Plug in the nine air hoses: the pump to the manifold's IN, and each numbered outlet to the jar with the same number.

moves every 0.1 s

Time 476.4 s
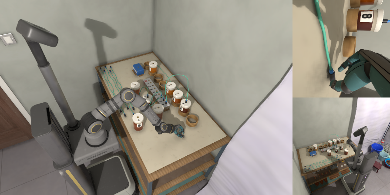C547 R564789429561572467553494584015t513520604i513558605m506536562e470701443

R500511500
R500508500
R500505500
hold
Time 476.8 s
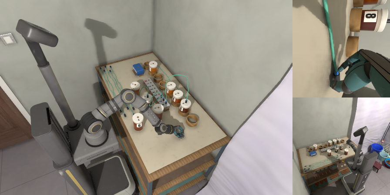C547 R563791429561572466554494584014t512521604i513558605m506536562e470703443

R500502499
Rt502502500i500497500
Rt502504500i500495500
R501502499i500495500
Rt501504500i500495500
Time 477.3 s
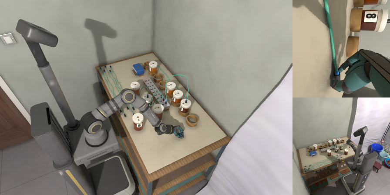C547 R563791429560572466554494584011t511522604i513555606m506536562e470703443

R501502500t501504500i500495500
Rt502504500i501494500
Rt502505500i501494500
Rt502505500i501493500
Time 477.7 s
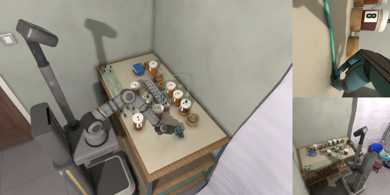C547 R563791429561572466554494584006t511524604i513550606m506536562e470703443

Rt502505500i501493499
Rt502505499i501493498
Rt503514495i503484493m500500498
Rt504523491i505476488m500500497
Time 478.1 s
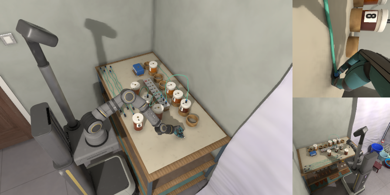C547 R563791429561572466554494584004t511526605i513548606m506536562e470703443

Rt504526489i505474486
Ri505473486m500500497
Rm500500497
hold
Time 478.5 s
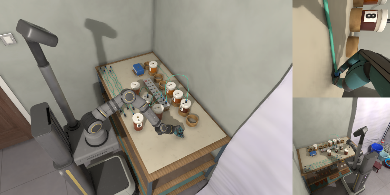C547 R564791429561572467554493584002t510528604i514548606m506537558e470703443

Rt505524490m500500497
hold
hold
Rm500500498
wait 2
R499497499m500501498
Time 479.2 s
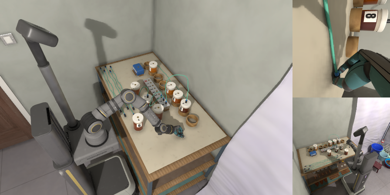C547 R564791429561572467554493584002t510528604i514548606m506537554e470703443

R499491499500501501500
R498477499501502501500
R496465499502505501500t505518494i503480491
R492455500504509502500t505511497i502487495
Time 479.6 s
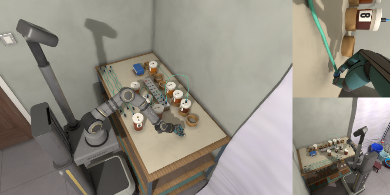C547 R563785429559573466556493583002t510528604i514547606m506538553e468698443

R487453500506514504500
R484459500508518505500
R483468500509520505500t503515495i501484493
R483477501510520504500t503518494i501482492
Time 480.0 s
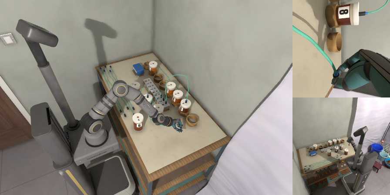C547 R558771429549578462571490570003t512526604i515547606m506538553e460684441

R483480502510520504500t504520493i503480491
R483481502510520503500t503518493i503482492
R483481502510520502500t503512496i501487495
R483481502511521501500t503515495i502485494
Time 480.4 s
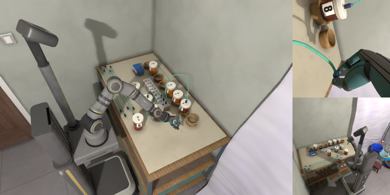C547 R551764429537585462586485549003t512527604i515547606m506538553e453677442

R483481502511520501500t503513496
R482481502511520500500t504516495i502483493
R482481501511520500500t504519494i503481492
R481480501510520498500t503517494i503484493
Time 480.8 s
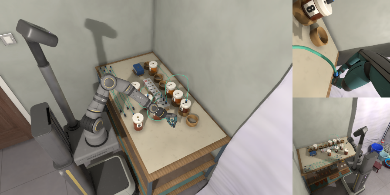C547 R544758430528590466595480525004t512526604i513547606m506538553e444674445

R481480501510520498500t503519493i503482492
R481481500510520497500t503521492i503479490
R481481499510520497500t504524490i503477488
R481481498509520496500t505525489i503474486
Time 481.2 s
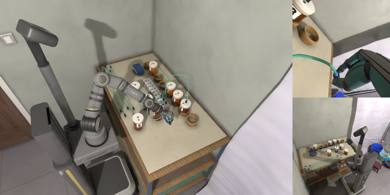C547 R538751430523593472597476499003t511527604i515547606m506538553e434674450

R480481498509520495500
R480480498509520494500
R480481497509520494500i505475487
R480482498509520494500
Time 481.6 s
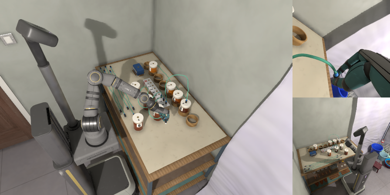C547 R530744430523595477592471473003t510527604i514547606m506538553e423678456

R481485501509520494500e474514512
R482491508511519495500e478512510
R483498514514517497500e482510507
R485504520516515497500e485509506
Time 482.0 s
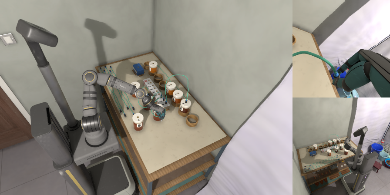C547 R524741432525596485581471449003t510527604i513547606m506538553e415682459

R486507523517515497500t506519494i503481492
R488508523516514497500t506512497i502488496
R490508521515513497500
R492507518513511497500i501487495
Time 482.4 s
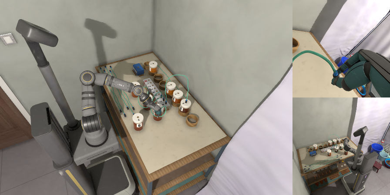C547 R519743441527596499570480431004t513526605i514548606m506538553e410685461

R494505514510509497500t503513496
R496503509506506498500
R499501503503503499500t500513496
hold
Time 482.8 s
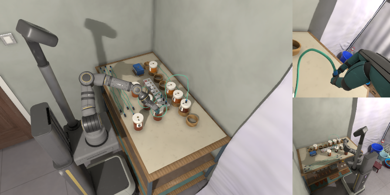C547 R517745445530595505563484424004t514526605i514547606m506538553e408687462

R501500499
hold
hold
hold
hold
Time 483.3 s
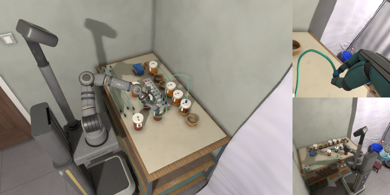C547 R517745445530595506563485424004t513527605i515548606m506538553e408687462

R501500499
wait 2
B496500500
B483500500
B467500500
B453500500
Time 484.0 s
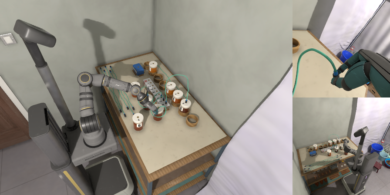C547 R513745443530595505563485424004t513527605i515548606m506538553e403687460

B447501500
B449501500
B461501500
B478500500
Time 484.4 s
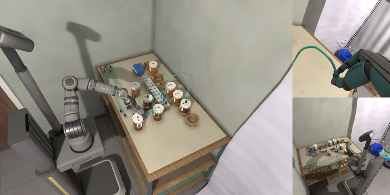C547 R494744434530595506563485424004t513527605i515548606m506538553e385687452

hold
Rt500512496
hold
hold
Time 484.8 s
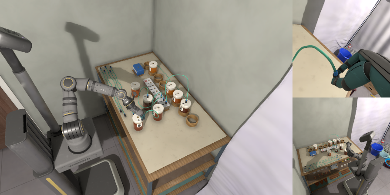C547 R493745433530595506563485424004t512526604i515547606m506538553e384687451

hold
hold
hold
hold
R499500502503503499500
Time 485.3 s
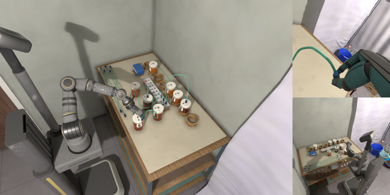C547 R493745433530595506563485424004t511526604i515547606m506538553e384687451

R498501506505506497500
R496502511509509495500
R494502514511512493500
R493502515513514492500
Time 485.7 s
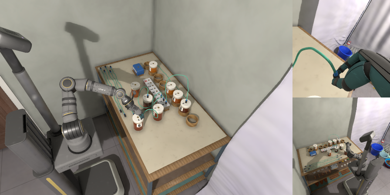C547 R491745437535593511555489417004t511526604i515547606m506538553e382690452

R493501515513514492500
R493501514512514492500
R493501512511514491500
R493502510511515490500
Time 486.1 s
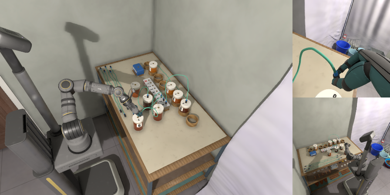C547 R489746442547587517539497408004t511526604i515547606m506538553e377696454

R493503509511515490500
R492504508510515490500t503513496
R492505507509515490500
R493508505508513491500
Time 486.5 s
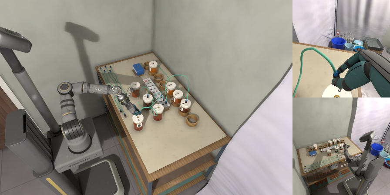C547 R487747445561578517522505403004t512526604i515547606m506538553e373704455

R494511503506511492500
R496512501505509494500
R497511501503506495500
R499507500502504497500
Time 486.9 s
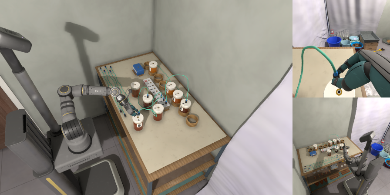C547 R485750446569571514511510401004t512526604i515547606m506538553e370711456

hold
hold
hold
R499502501499500499500
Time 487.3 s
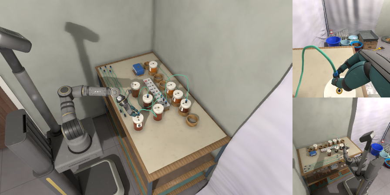C547 R485751446570570514509510401004t512526604i515547606m506538553e370712456

R498504502498500497500
R496507504497500495500
R496509504498500495500
R497510503498500496500
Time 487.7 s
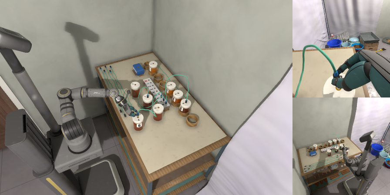C547 R483753448574566512510507401004t512526604i515547606m506538553e368717456

R499510501
R500508500
R501507500
R501505499
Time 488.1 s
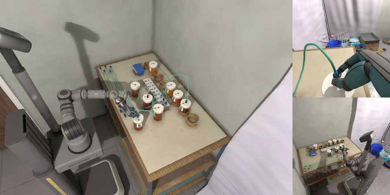C547 R483756448575566511510506401004t512526604i515547606m506538553e367720456

R501505499
R501504499
Rt503515495i502484493
R501503500t503518494i502482492
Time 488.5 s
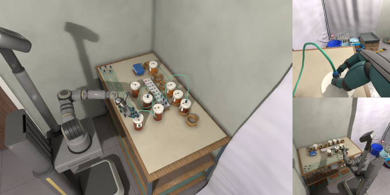C547 R483757448575566511510506401003t513526604i517547606m506538553e367720456

Rt503520493i502480491
Rt503523491i500478489
Rt503525490i503476488
Rt503526488i505475487
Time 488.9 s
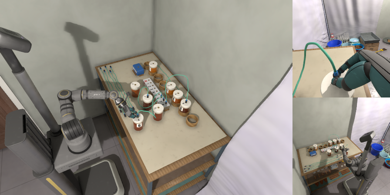C547 R483757448575565511510506401003t513526604i514547606m506538553e367720456

hold
Rt503526489
Rt504529487i506472484
Rt504531485i506469482
R501502501499500501500t504532484i506469481
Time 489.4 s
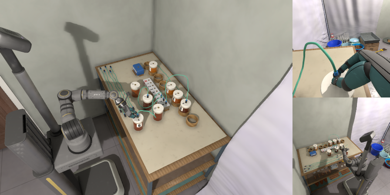C547 R483757448575565511510506401003t513527604i514547606m506538553e367720456

R501503501i507469481
R501504501
R502506501499500501500
R502508501
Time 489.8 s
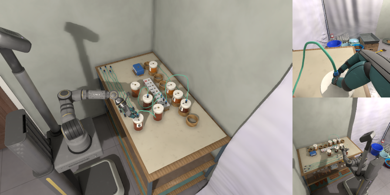C547 R483758448575566510509505401002t513527604i514547606m506538553e367721456

R502509501
hold
hold
R502506501
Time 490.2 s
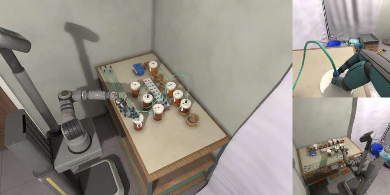C547 R483759448574566510509504401002t513527604i514547606m506538553e367722456

hold
hold
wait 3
R501502500
R501501500
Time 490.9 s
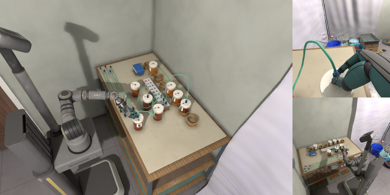C547 R483759448574566510509504401002t513527604i514547606m506538553e367722456

R501499500
hold
hold
R501500500
Rt503532484i507468480
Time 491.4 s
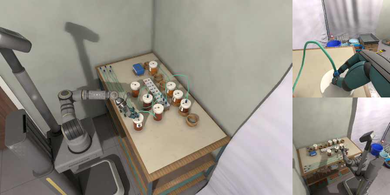C547 R483759448574566510509504401002t512527604i513547606m506538553e367721456

hold
Rt502525490i505475487
Rt501509498i501491497
R501501499t501499500i500501500
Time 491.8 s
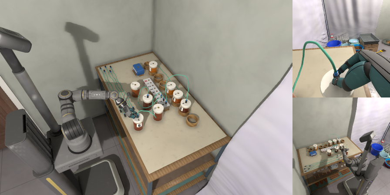C547 R483759448574566510509504401003t511527604i514547606m506538553e367721456

Rt501499500i500501500
R500501499t501498500i500502500
R498498498t500498500
R494495498t500495499i499507499m500500501
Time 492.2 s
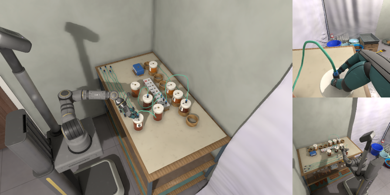C547 R483759448574566510509504401007t512524604i513550606m506538553e367721456

R488488497t500493500i499510499m500500502
R483481498t500495500i499508499m500499506
R479470499t501499501m500499504
R477461502i500501500m499499506
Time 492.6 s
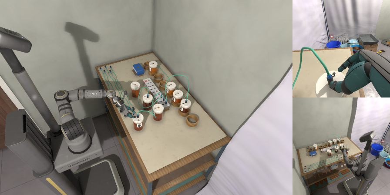C547 R477753448574566510510504401016t512519604i512558605m506537557e362719453

R480451506m499500505
R485447509t500501500
R491450510m500500502
R494459509m500500501
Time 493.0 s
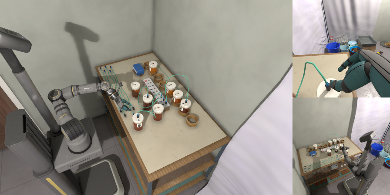C547 R471736450574567510510504401015t513520605i513559605m505536561e357713449

R497475505
R500488502
hold
hold
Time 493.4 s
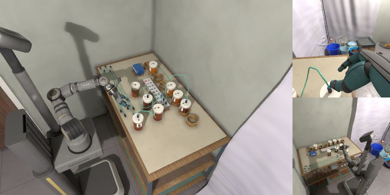C547 R470729452574567510509504401015t513520605i513559605m505536562e357711449

hold
R501502505499497503500
R501504511499493506500
R500507519498488509500
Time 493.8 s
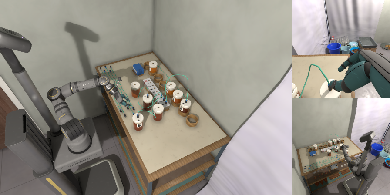C547 R470730454571569512514504401015t513520605i513559605m505536562e358710449

R500509524498485512500
R499510526496483513500
R499510526496483513500
R497510525495482513500
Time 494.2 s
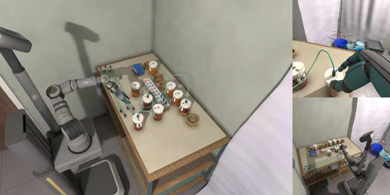C547 R469734463556580521532502405015t513520605i513559605m505536562e359703448

R496510524495482513500
R495510523493482513500
R495511521493483512500
R494511519492483512500
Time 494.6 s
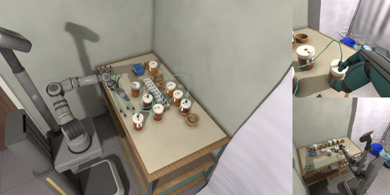C547 R466738472539589524551501414015t513520605i513559605m505536562e362697447

R494511518492483512500e508489499
R493510516491483511500
R493511515491483511500
R494511513490483510500
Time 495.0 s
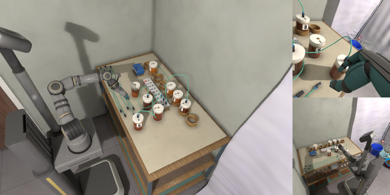C547 R463742478522596520568500426015t513520605i513559605m505536562e365693447

R495511512490482510500
R495511511489482509500
R495511510489483509500
R496511508488483508500
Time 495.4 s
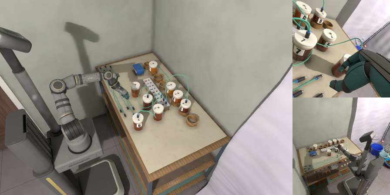C547 R460747481508599510582499442015t513520605i513559605m505536562e368690447

R497512508488483507500
R499512507488483506500
R499512506487483506500
R500512505487483505500
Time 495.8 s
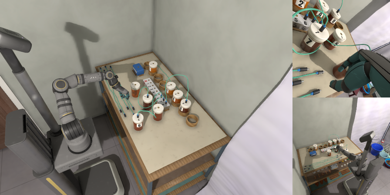C547 R459751483500600495592498460015t513520605i513559605m505536562e371690448

R501512505487483505500
R503512505487483504500
R505512505486483503500
R506512505486483502500
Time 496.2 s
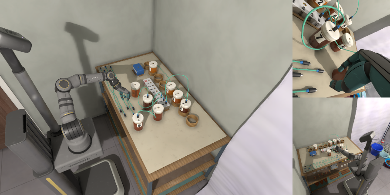C547 R460755485498598478598498480015t513520605i513559605m505536562e374691450

R507513506486483501500
R508513506486483501500
R509513506486483500500
R511513507486483499500
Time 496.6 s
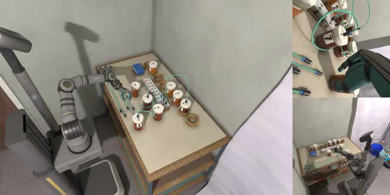C547 R463760486503592462600497501015t513520605i513559605m505536562e376694453

R512513508486483498500
R513513510486483497500
R514513511486483497500
R514514512486483496500
